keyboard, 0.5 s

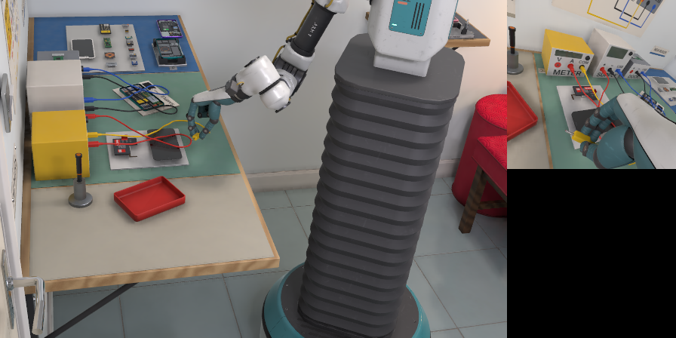R -63 911 1510, -21 96 -17, -89 -11 45, 5, tips 15 36 124, 24 57 126, 6 56 125, -10 43 56, -22 42 51. Base. Camera 1020, 5 56 83, 100 -8 0

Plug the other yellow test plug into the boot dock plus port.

> x5 B -50 -73 -3.5
